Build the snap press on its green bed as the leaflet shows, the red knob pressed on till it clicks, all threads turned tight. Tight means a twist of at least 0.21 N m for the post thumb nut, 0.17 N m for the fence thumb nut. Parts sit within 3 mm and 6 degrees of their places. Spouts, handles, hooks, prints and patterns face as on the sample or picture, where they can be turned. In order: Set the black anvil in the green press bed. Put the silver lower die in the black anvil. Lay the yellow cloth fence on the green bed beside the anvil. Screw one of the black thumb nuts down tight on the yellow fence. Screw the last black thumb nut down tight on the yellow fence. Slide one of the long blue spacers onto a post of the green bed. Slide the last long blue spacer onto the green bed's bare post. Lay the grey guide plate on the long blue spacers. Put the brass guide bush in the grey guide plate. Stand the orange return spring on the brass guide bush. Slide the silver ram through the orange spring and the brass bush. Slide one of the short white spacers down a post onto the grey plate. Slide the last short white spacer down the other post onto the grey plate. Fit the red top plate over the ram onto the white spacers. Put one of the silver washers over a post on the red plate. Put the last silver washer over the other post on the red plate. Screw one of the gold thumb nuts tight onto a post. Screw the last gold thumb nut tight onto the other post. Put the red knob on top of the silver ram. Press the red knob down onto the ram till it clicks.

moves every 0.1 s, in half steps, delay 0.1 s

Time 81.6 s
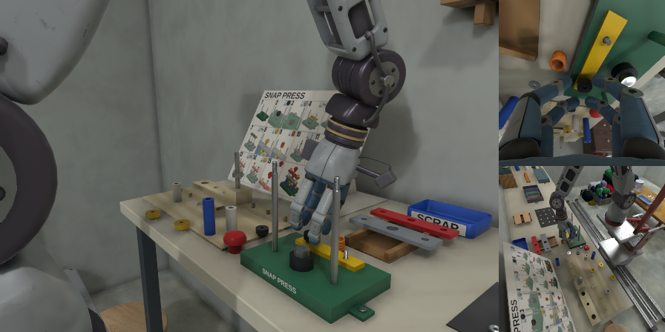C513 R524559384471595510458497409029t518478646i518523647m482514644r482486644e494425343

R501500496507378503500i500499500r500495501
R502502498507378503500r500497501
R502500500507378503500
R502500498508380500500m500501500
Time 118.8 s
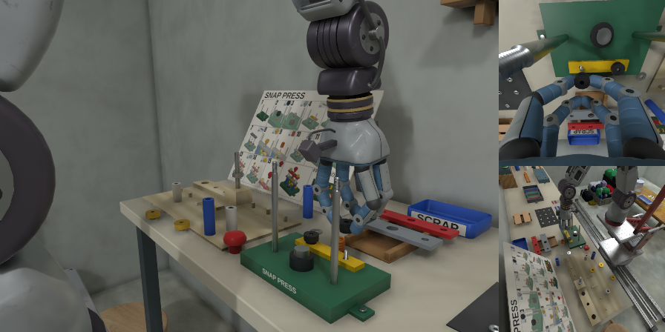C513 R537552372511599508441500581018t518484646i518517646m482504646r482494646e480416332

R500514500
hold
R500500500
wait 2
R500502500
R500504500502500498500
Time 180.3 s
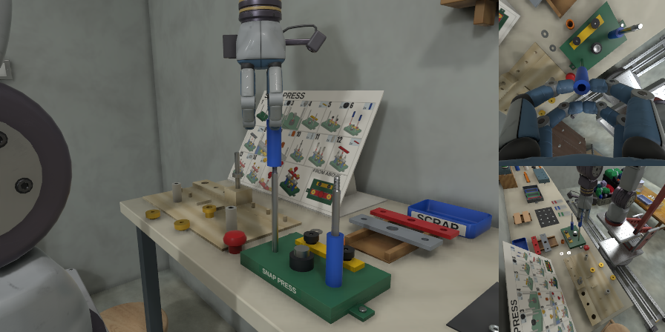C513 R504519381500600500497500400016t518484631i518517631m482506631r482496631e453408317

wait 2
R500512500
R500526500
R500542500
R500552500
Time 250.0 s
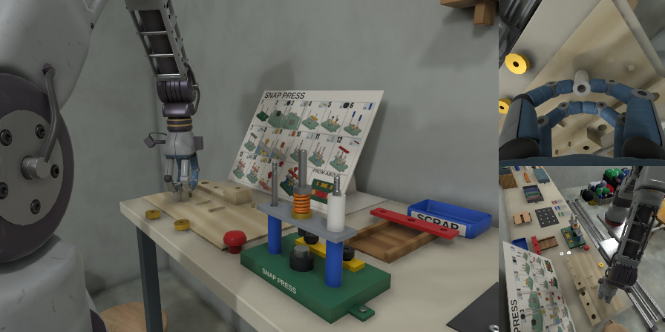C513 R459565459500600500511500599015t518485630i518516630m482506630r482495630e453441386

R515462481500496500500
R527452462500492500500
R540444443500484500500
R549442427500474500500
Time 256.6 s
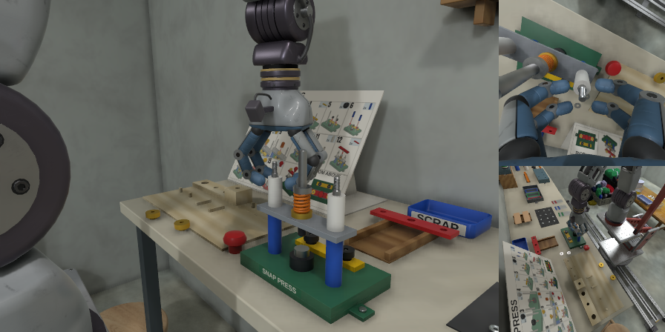C513 R511541384500600500412500548032t518477630i518525631m482522630r482478631e467412332

R506446501500504500500i500504500
R513430506500510500500i500502500
R527428511500522500500
R542442516500534502500
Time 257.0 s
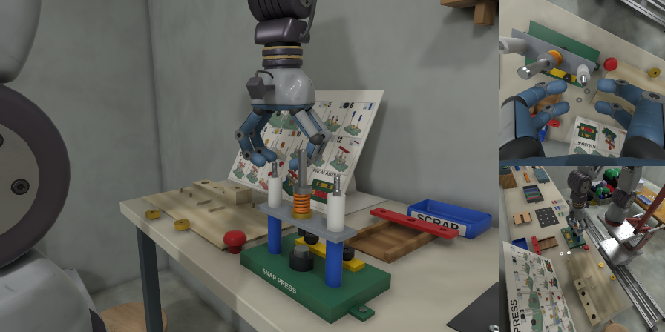C513 R512532385500600500414500551039t518473630i518528631m482527630r482473631e463411328

R557472520500546502500
R566496524500556502500
R570518523500562502500
R566528524502564500500
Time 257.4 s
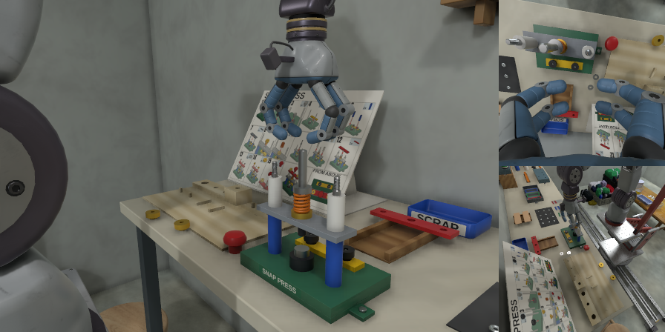C513 R523524388499600501433499574040t518472630i518528631m482528630r482472631e467412330

R563534522502566500500
R561534523502566500500
R561536521502566500500
R559536521502564500500
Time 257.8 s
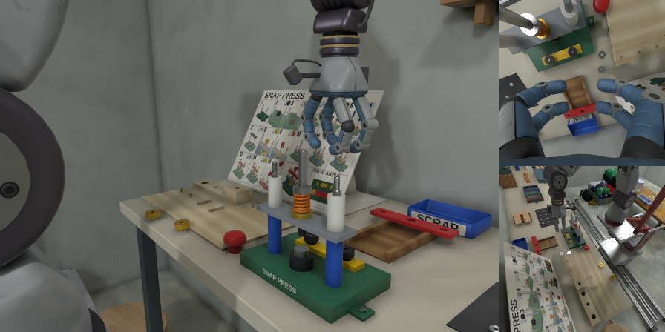C513 R534530393499600502467498594040t518472630i518528631m482528630r482472631e478417338

R561536521502566500500
R561536521502566500500
R559536523502566498500
R561536523502564498500
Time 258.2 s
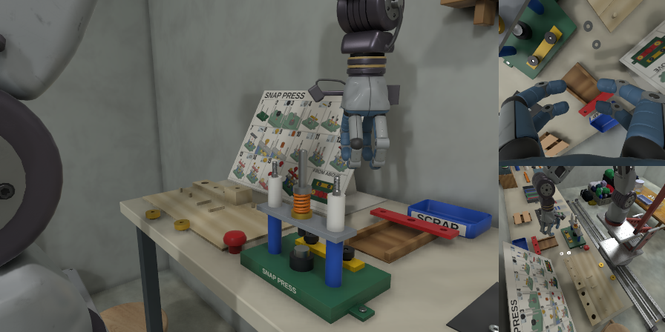C513 R548538397500600503518497598040t518472630i518528631m482528630r482472631e488423344

R561536521502566498500
R563538520502566498500
R568546524502562498500
R572554527502554498500
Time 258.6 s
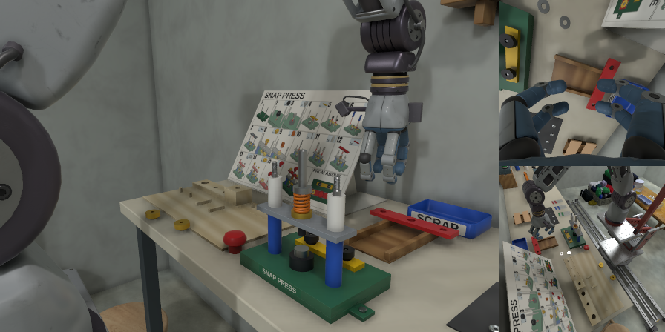C513 R559544401502600504555496583040t518472630i518528631m482528630r482472631e497430350

R566556524502538498500
R552554518502524498500
R533542512
R516532507
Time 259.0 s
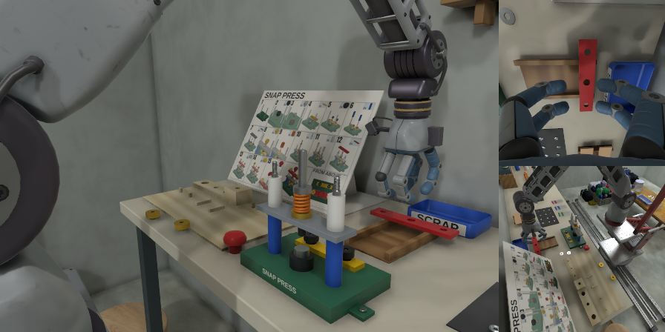C513 R573556406504600503580495560040t518472630i518528631m482528630r482472631e508441356

R505516503
hold
hold
hold
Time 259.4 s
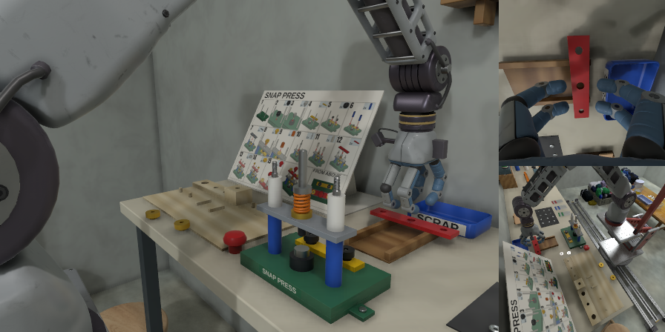C513 R576560407505600504581494559040t518472630i518528631m482528630r482472631e510444357

hold
R498510500
R498524500
R500536500500500502500
R500540500
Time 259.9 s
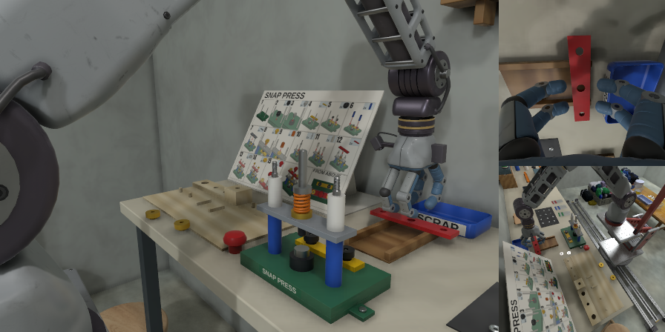C513 R575563407505600504581494559040t518472630i518528631m482528630r482472631e511445358

R500532500
R500522498
R500510500
hold
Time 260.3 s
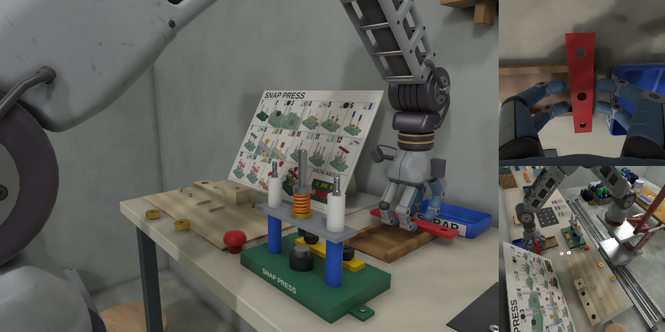C513 R575569407504600504581494559040t518472630i518528631m482528630r482472631e513448359

Ri500499500
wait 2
Rt500505500i500496500m500497500r500504500
Ri500495500m500495500r500505500
Ri500495500r500505500
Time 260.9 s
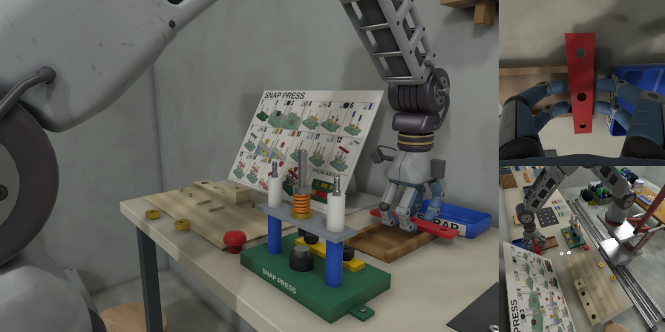C513 R575569407504600504581494559038t518473630i518527631m482527630r482473631e513448359

Rt500502500i500495500m500495500r500505500
Ri500495500m500495500r500505500
Rt500498500i500499499m500499500r500501499
Rt500502498i500492496m500493497r500508496
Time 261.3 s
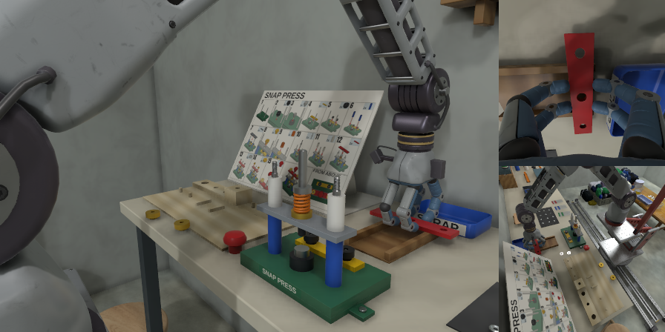C513 R575569407504600504581494559029t518477631i518522631m482523631r482478631e513448359

Rt500508496i500486493m500486493r500515492
Rt500511495i500482491m500482491r500519490
Ri500484492
Rm500484492
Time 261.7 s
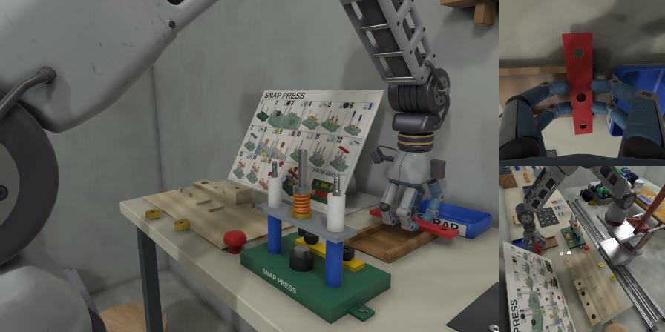C513 R575569407504600504581494559027t518477630i518520630m482521630r482479630e513449359

hold
Rt501510495
hold
hold
R500486498
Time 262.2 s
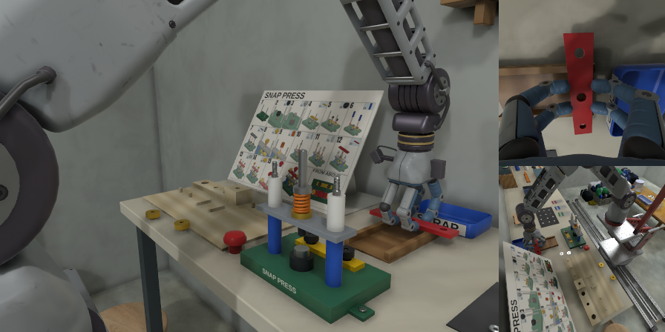C513 R575569407504600504581494559026t519478629i518520630m482521630r482479630e513448359

R495468497
R486446489
R472432481
R453420468
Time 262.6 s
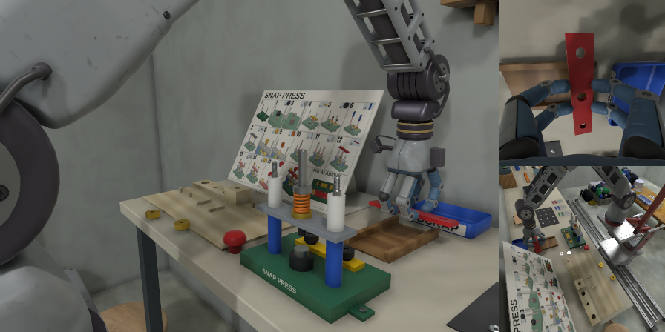C513 R573562406504600504581494559026t519478629i518521631m482521630r482480629e511445357

R439422459
R427428451
R421436448
R418438446
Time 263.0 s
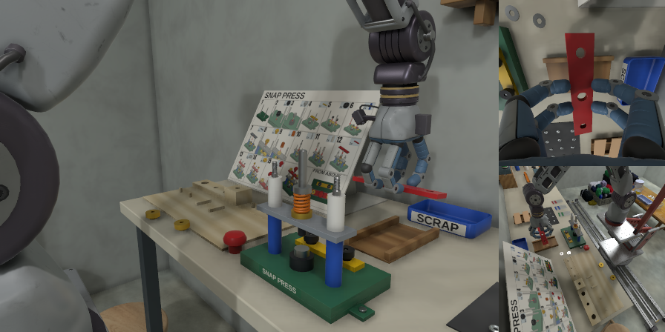C513 R561547397505600504581494559026t519478629i518521631m482521630r482480629e499431349

R418440444i500483490m500483490r500516492
R418442444
R416442443498500500500
R418442444
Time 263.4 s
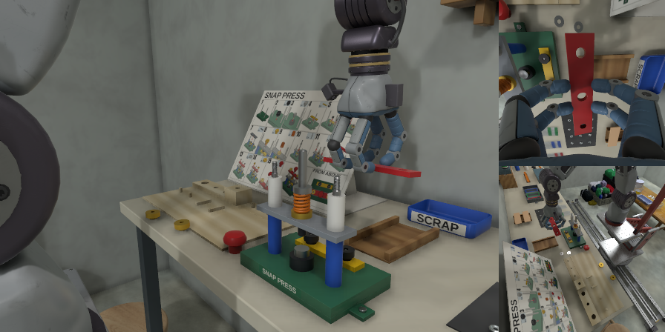C513 R544535386505600504581494559026t519478629i518521631m482521630r482480629e483418337

R418442444
R418446446
R420452446
R432466452
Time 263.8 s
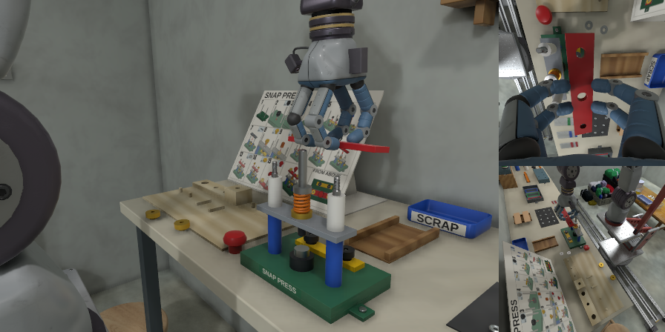C513 R528524375505600504581494559026t519478629i518521631m482521630r482480629e465410324

R444482462
R465500476
R481512487
R495512497
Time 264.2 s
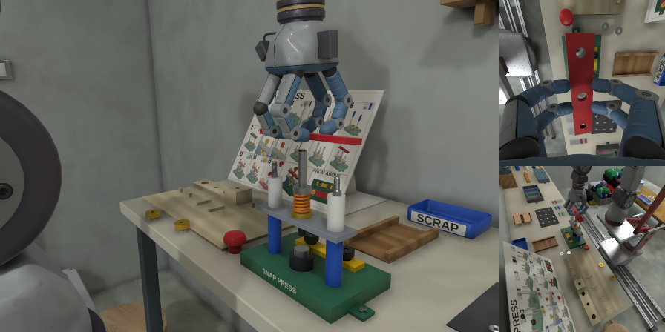C513 R518521368505600504581494559026t519478629i518521631m482521630r482480629e453408315

Rt499508497i501483490m501483490r501516493
R500500500
hold
R500500500
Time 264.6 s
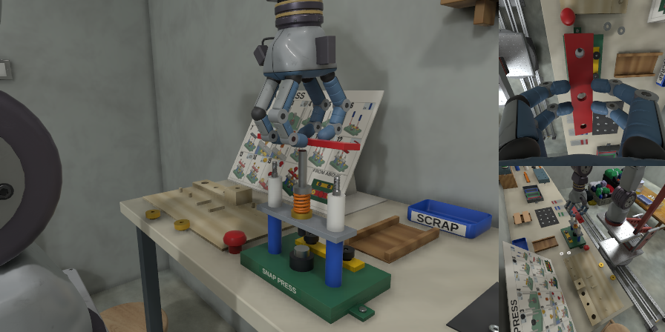C513 R517522368505600503581494559026t518478629i518520631m482521630r482480630e453408315

hold
hold
hold
R500500500504500497500
R500502500509502492500
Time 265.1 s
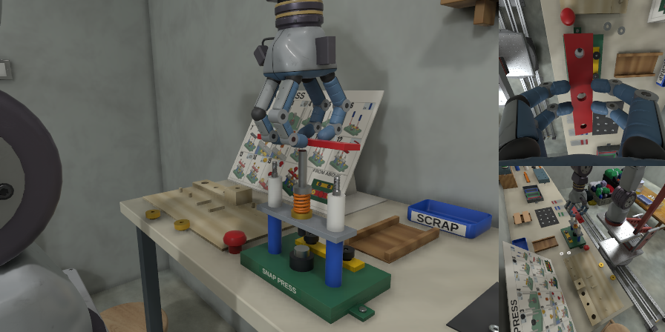C513 R517522368505600503581494559026t518478630i518520631m482521630r482480630e453408315

R500504500512502489500
R498506500512502488500
R500506500510500490500
R500508500
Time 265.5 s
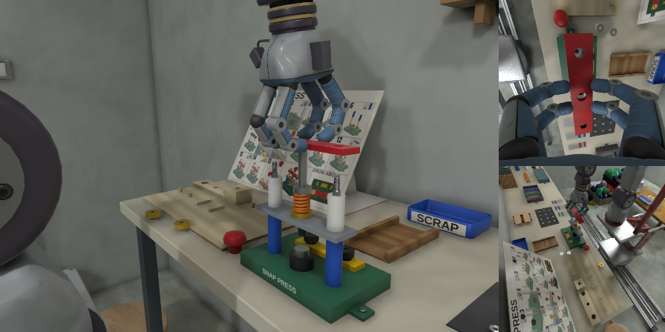C513 R517523368512599511581484557026t518478630i518520631m482521630r482480630e450408312

R500512500
R500512502
R500512502
R500512500
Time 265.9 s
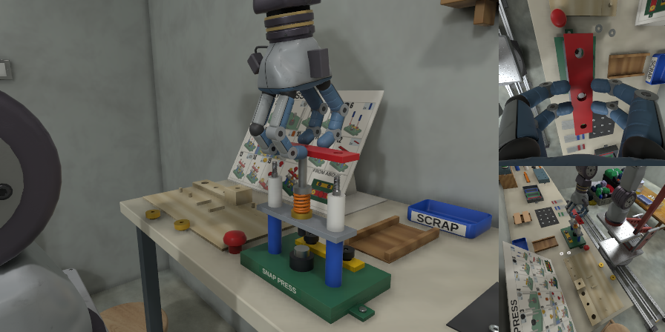C513 R518525369513598513580482557026t518478630i518520631m482521630r482480630e450408312

R498512498
R500512500
R500512500
R500510500i501483489m501483489r501515493
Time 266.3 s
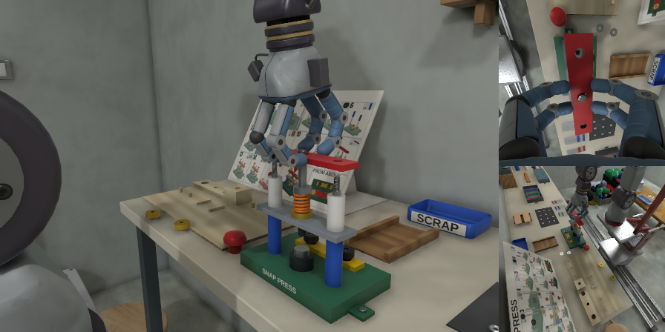C513 R518528369513598513580482557026t518478630i518520631m482521630r482480630e451408313

R500510500
R500512500
R500512500
R500512500
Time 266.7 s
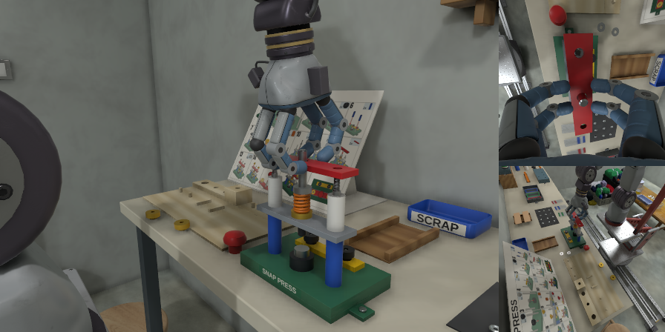C513 R517530369513598513580482557026t518478630i518520630m482521630r482480630e453408314

R500512500
R500512500
R500510500
R500512500
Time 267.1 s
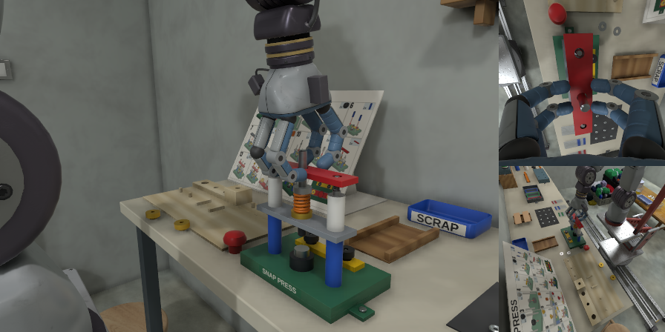C513 R517533369513598513580482557026t518478630i518520630m482521630r482480630e454408315

R500512500
R500512500
R500510500
R500512500
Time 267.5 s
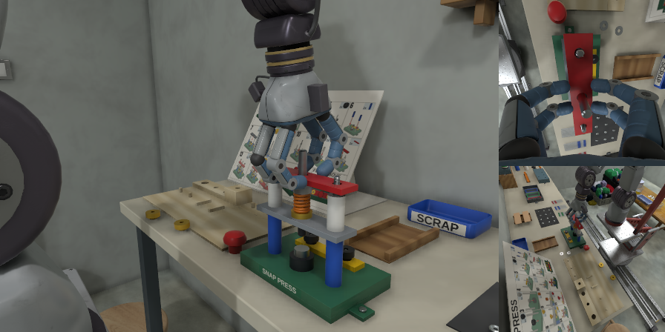C513 R517535369513598513580482557026t518478630i518520630m482521630r482479630e456408317

R500508500
R500504500
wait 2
Rt500507497i500487492m500487493r500512496
Rt500502499i500495498m500495498r500504499
R500498500t500499500i500501500m500500501r500500501
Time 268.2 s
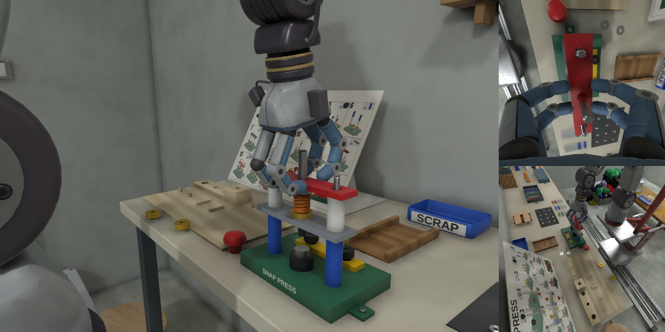C513 R517537369513598512580482557026t518478630i518520630m482521630r482479630e457409318

Rm500501500r500499500
Rt500498500i500501500
Ri500501500m500502499r500499499
Rt500497500i500503500m500503500r500497500
Rt500496500i500506500m500505500r500494500
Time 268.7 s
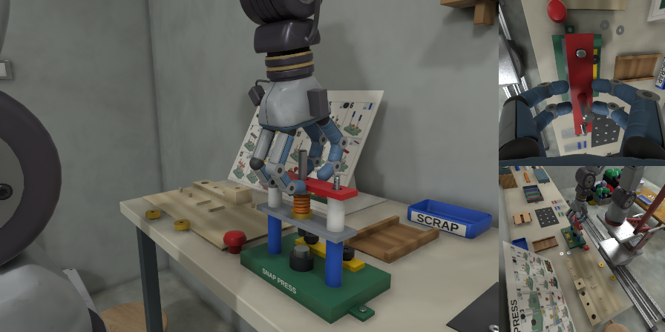C513 R517536369513598513580482557030t518476630i518521631m482522630r482477630e457409317

Ri500506500m500504501
Rt501499501m500503501r500497500
Rt501500501
R500494500m500501500
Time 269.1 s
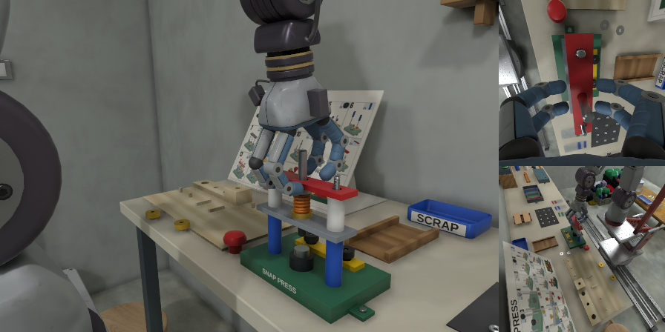C513 R517536369513598513580482557039t518472630i518527631m482527630r482472630e457409317

R500480500
R500460502
R503440506
R507432515498500500500
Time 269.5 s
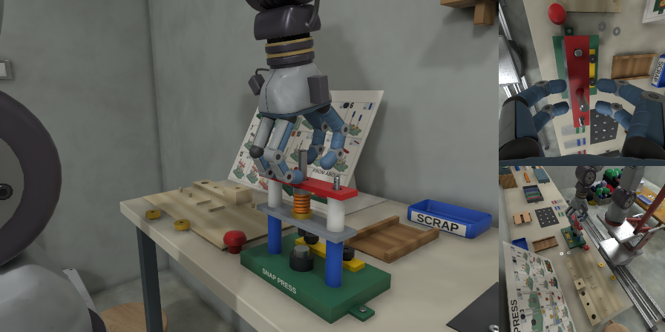C513 R518531369513598513580482557039t519472631i518528631m482527630r482472630e454408315

R512436530496500501500
R519458547492500502500
R526486562493500503500
R532516573491500504500
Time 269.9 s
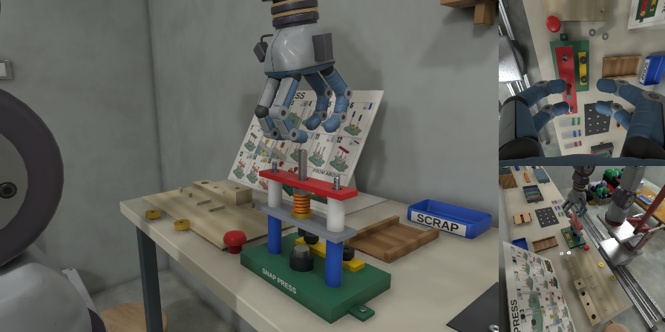C513 R520520376513599509580484558039t519472631i518528631m482527630r482472630e452408314

R536540581489500504500
R537558585487500505500
R534568583489502504500
R531576576489502504500
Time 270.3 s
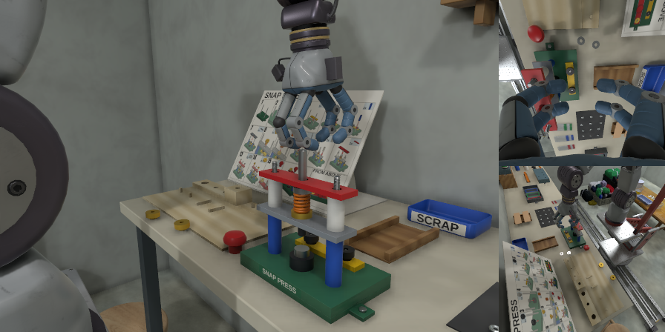C513 R527529392509600501581492558039t519472631i518528631m482527630r482472630e467412331

R527584566489500504500
R523594555491500504500
R518600539494500501500
R511596526496500501500
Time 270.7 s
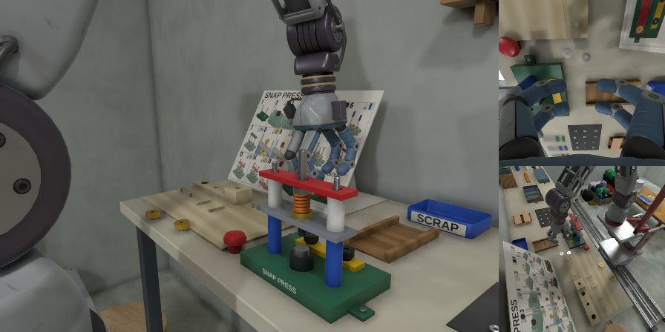C513 R532546404506600493581499558039t519472631i518528631m482527630r482472630e481422350

R507584515
R503564506
R500544500
R500524500
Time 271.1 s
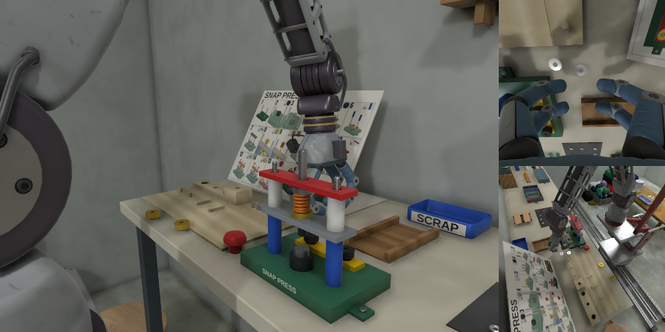C513 R534562407506599492581500558039t519472631i518528631m482527630r482472630e488431360

hold
hold
hold
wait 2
R500512500t500503500i500497500m500497500r500503500
